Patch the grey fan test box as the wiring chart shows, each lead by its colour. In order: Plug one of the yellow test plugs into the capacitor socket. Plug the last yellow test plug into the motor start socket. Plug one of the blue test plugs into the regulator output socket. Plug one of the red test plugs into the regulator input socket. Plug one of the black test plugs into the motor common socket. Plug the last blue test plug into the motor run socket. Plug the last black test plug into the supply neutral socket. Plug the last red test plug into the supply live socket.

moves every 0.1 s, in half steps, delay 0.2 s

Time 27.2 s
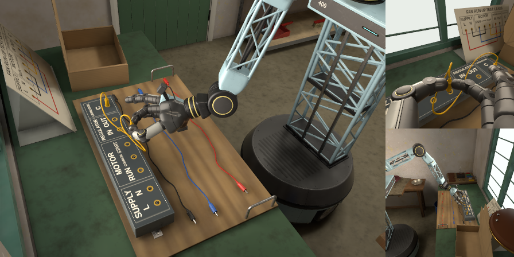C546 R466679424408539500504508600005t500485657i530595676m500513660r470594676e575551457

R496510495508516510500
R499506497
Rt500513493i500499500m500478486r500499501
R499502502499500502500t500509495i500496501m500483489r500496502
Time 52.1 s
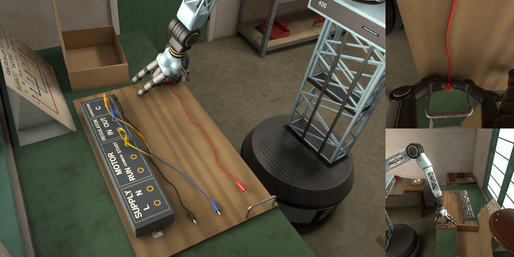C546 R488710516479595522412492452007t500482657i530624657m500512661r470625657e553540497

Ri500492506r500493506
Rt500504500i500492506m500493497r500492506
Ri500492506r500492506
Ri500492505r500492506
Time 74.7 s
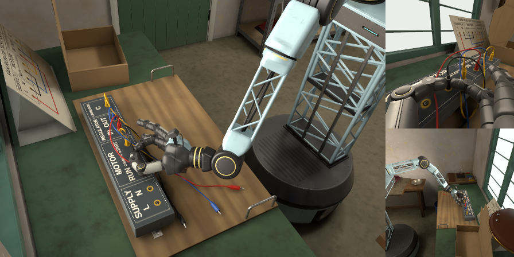C546 R470694413405521523524504597004t500483658i530594677m500511662r470595676e578584446

hold
hold
R503502499
R503498499
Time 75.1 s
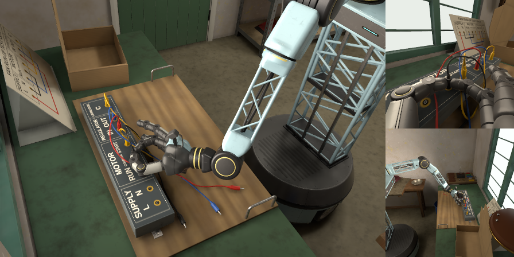C546 R470694413405520523524503597004t500483658i530594677m500511662r470595676e578584446

hold
hold
Rt500516490i500503498m500475482r500503498
Rt500507495i500515492m500489490r500514492
Rt500497499i500517491m500505497r500522487
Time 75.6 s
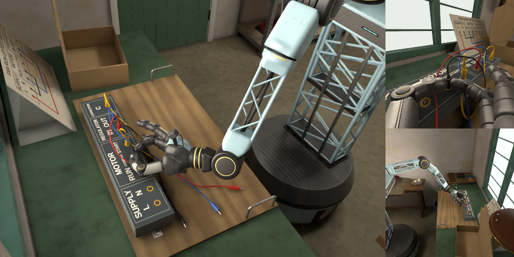C546 R470694413405521522524503597004t500483658i530594677m500510662r470595676e578584446

Rt500493500i500521487m500511499r500521487
Rt500492500i500516489m500512500r500516489
R500498500t500494500i500511491m500509501r500510492
Rt500498500i500507494m500503500
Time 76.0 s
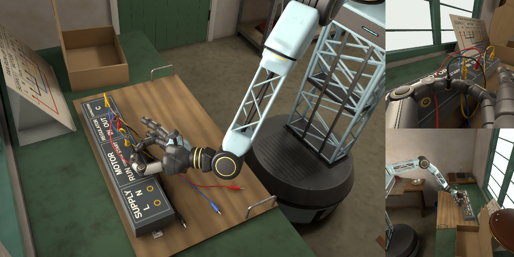C546 R470694412405521522524503597010t500481658i530612667m500514659r470615665e578583445

hold
R502496501
R506490499
R514478497498500499500
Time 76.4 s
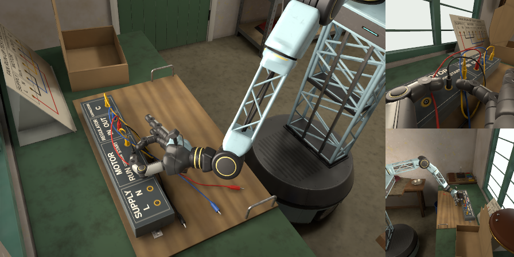C546 R470694412405521522524503597023t500476658i530623659m500522660r470624658e578583445

R522464495497502498500
R532456489492506495500
R544458482482510487500
R550466477473512476500
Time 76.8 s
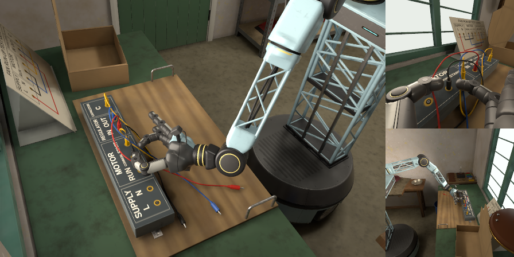C546 R474688412405522523524505597023t500476658i530625657m500522660r470624657e580575446

R555476473467510466500
R557486472463508461500
R557494472463504458500
R556500471461502457500
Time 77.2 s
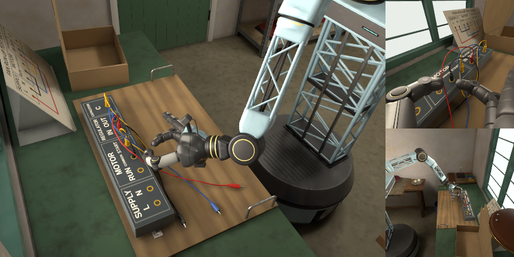C546 R484683407411540523532517593023t500476658i530625657m500522660r470625657e579561450

R553504472459502456500
R553506472458502458500e469444565
R553508472458502458500
R556512471458502458500
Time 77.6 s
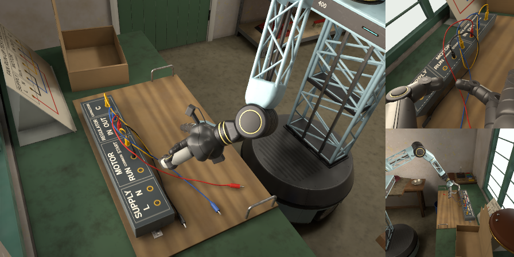C546 R497683400428569509541532585023t500476658i530625657m500522660r470625657e574546462

R555516473460506459500
R553518472461508457500
R554520470462510455500
R553524472466512453500
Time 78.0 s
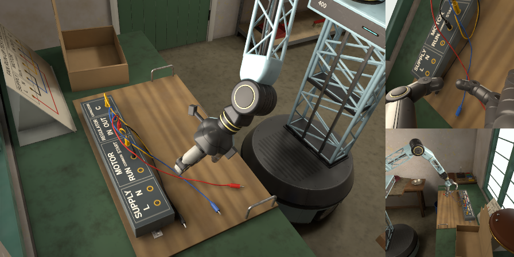C546 R509685393450586488554542573023t500476658i530625657m500522660r470625657e567539474

R551528471471514452500
R547532470480516452500
R540532473491518450500
R533532478501516449500
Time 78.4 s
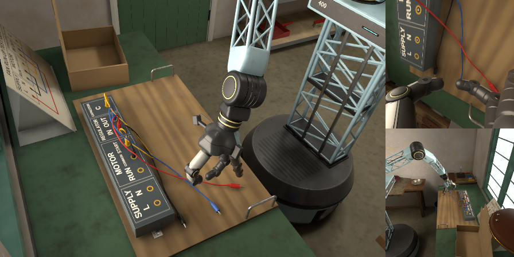C546 R522691385480593469576535555023t500476658i530625657m500522660r470625657e552549490

R522532483510512450500
R516530486515506457500
R511524490513502468500
R506514494509502482500
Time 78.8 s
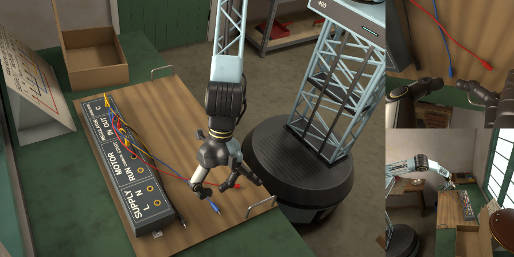C546 R528696381506596471588508547023t500476658i530625657m500522660r470625657e543568497

R503506499
R500502500501500498500
hold
R500500500
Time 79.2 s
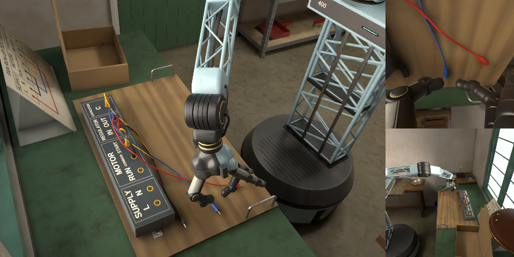C546 R530699380520595478589492545023t500476658i530625657m500522660r470625657e541580494

R500502500500498500500
R496512500500492500500
R491522499500486500500
R489530498500484500500
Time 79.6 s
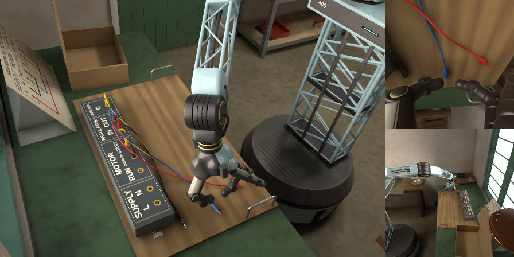C546 R530700380521595478588491546023t500476658i530625657m500522660r470625657e541580494

R494530499500486500500
R497528501
R499520502
R500514500
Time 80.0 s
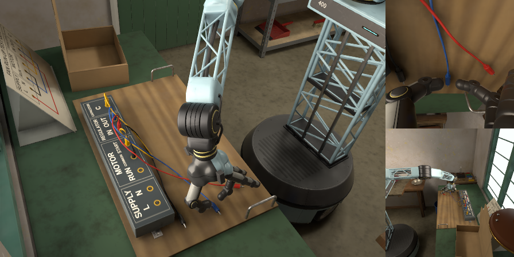C546 R528706380523595481583491555023t500476658i530625657m500522660r470625657e541587492

R500508500
hold
hold
Rt500503501m500497500
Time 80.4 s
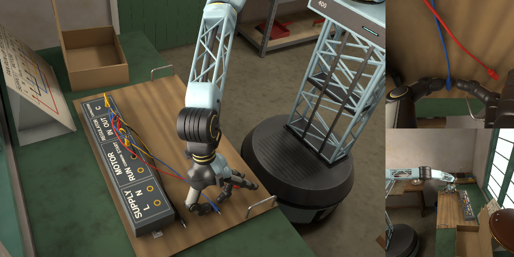C546 R528708380523595480583491555022t500477657i530625657m500522660r470625657e542589492

Rt500505501m500495500
Rm500495500
Rm500495500
Rt500502501m500495500
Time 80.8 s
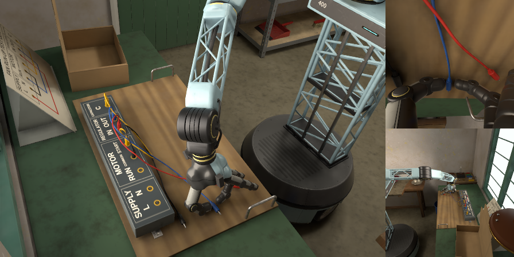C546 R528708380523595480583492555016t500480657i530625657m500519660r470625657e542589492

Rt500502501m500495500
Rt500503501m500495500
Rt500500501m500499500
Rt500500499i500499501m500497498r500499500
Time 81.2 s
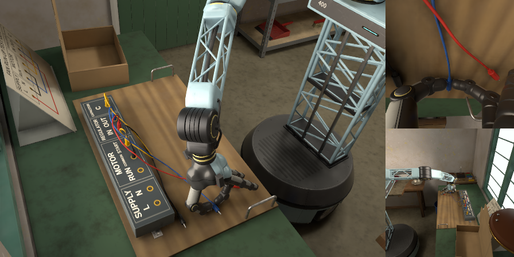C546 R528708380523595480583492555008t500482657i530625657m500514660r470625657e542589492

Rt500501499i500496503m500495497r500497503
Ri500494505r500495505
Rt500502500i500494505r500492506
Ri500492506r500494505
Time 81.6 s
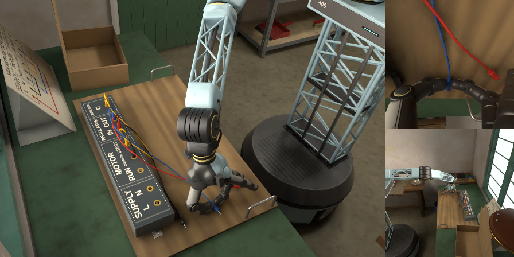C546 R528709380523595480583492555007t500483657i530622660m500512660r470623659e542589492

Ri500493505
Ri500494504r500501499
R500500500r500503497
R500492500t500503499i500499501r500505496
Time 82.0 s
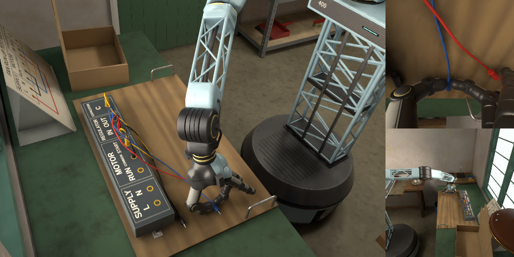C546 R528709380523595481583491555006t500483657i530614665m500512660r470614666e542589492

R500482500i500501499m500496498r500507495
R499472502i500502498r500507494
R499470502501498503500i500502498
R496474502505496508500i500501499r500501499
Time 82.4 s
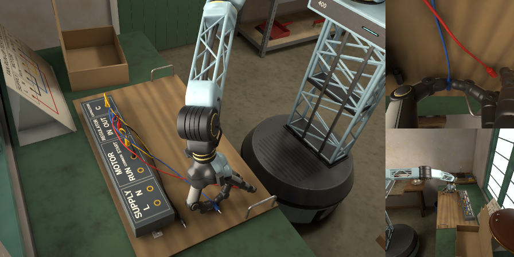C546 R528706380523595481583491555006t500483657i530613666m500512660r470616664e542588492

R491472504512492519500i500499501r500496503
R481464507519486530500m500495498r500495504
R472456511525482539500t500504499i500497503m500494498r500494504
R460454515528480543500t500504498i500496503m500494497r500496503
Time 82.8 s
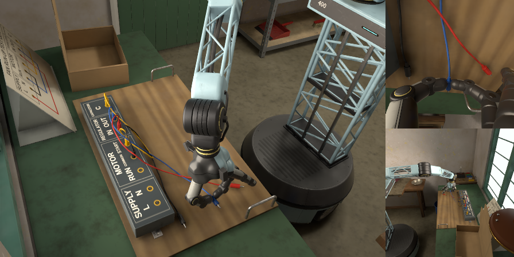C546 R527700381514598487581496559006t500483657i530614665m500512660r470616664e543581490

R451454519529480544500t500505498m500493497r500496502
R442456525531480545500t500506497m500492496
R435458528530480547500m500491495
R432460531530480547500t500506497m500490495
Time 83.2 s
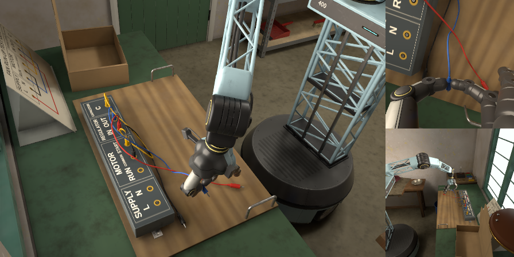C546 R517691385485599506571507570005t500483658i530610668m500512660r470610668e552567479

R429464531530480547500t500507496m500489494
R425468529529480548500m500488494
R427476530529480548500t500508496r500500501
R430480530530480547500i500499501m500487493r500499501
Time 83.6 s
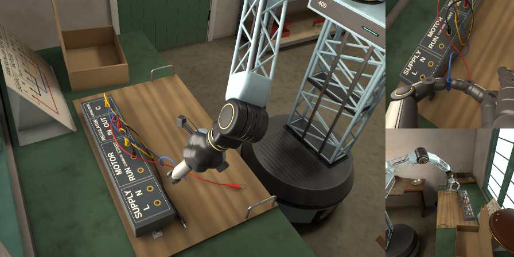C546 R500682393449583521554512583005t500483658i530610668m500512660r470610668e563558467

R435488525530480547500t500509495i500498501m500486492
R440494521529480548500t500510495m500485492r500498501
R446504518529480548500t500510494i500498501m500484491r500498501
R456512515528480546500
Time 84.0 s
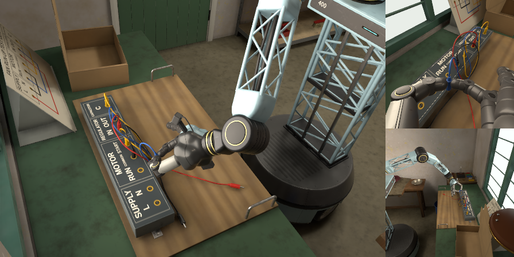C546 R486679398425560526540510591005t500484658i530608669m500512660r470609669e568559461

R466518509523482538500t500511493i500498501m500483489r500498502
R479516503517488529500
R487512502511492521500t500512493i500497502m500481489r500497502
Ri500497502m500481488r500499501
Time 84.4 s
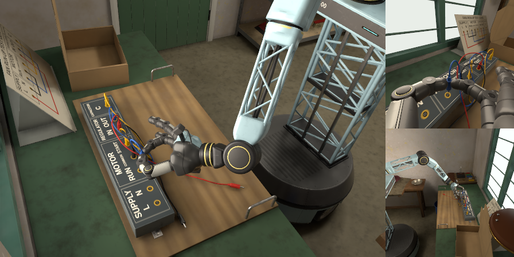C546 R477682400407530523525501597005t500484658i530606670m500512661r470607670e575572450

R500502500t500513492i500496502m500480487r500499500
Rt500511493i500494503m500482489r500497501
Rt500508495i500493504m500487493r500496502
Ri500494503r500494503
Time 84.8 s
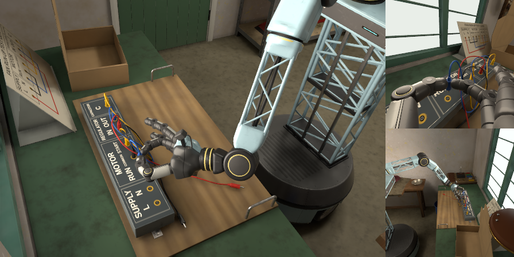C546 R476682400406525522523500597005t500484658i530603672m500512661r470605672e575575449

Ri500495502r500493503
R498500503
Rr500496502
hold
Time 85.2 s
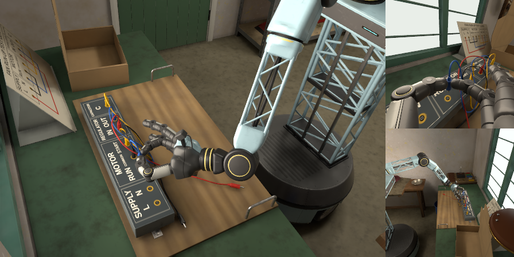C546 R476682400406525522523500597005t500484658i530595676m500512661r470598675e575575449

R502500501
hold
hold
R500504500
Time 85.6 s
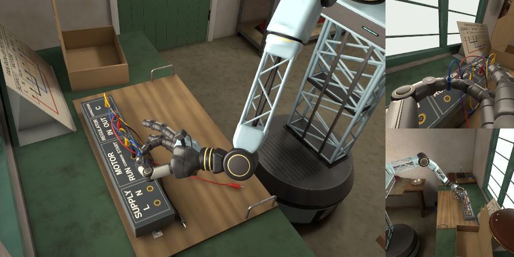C546 R476683401406525522523500597005t500484658i530595676m500512661r470595676e575575449

R501510498
R501518498
R502522497
R503522499
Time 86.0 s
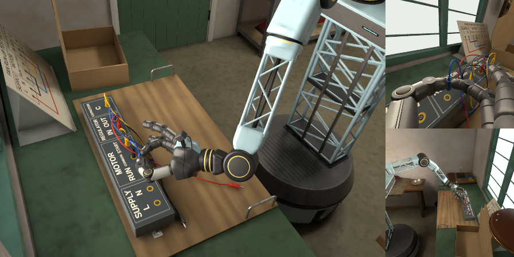C546 R476684400406525522523500597005t500484658i530595676m500512661r470595676e575576449

R503518499
R500512500
R500506500
R497504501
